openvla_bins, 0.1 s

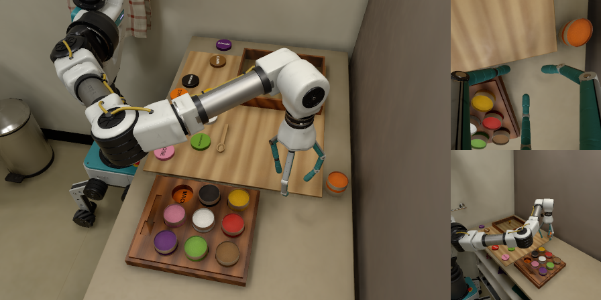R 162 74 943, 4 67 74, 60 57 -55, 66, tips 0 -40 200, 34 20 199, -34 20 200. Base. Camera 870, -1 -63 -78

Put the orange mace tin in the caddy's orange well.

142 126 130 129 119 116 98 128 128 128 128 128 128 128 128 128 128 128 128
